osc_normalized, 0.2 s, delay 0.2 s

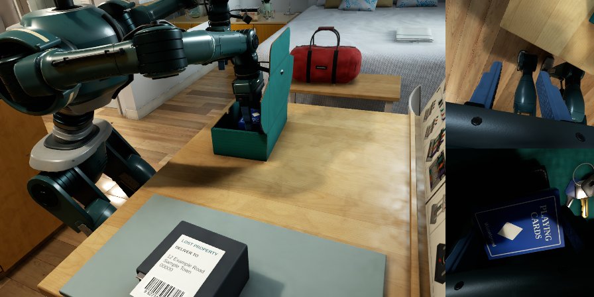R 489 26 43, 11 -1 -99, -20 -98 -1, 91. L 369 236 136, 0 0 -100, -1 -100 0, 44. Base. Camera 588 -812 450, -20 84 -51, 98 18 -8

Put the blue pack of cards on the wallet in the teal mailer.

[0.003, -0.003, -0.006, 0.000, 0.000, 0.000, -0.47, 0.000, 0.000, 0.000, 0.000, 0.000, 0.000, 0.21, 0.000, 0.000, 0.000]
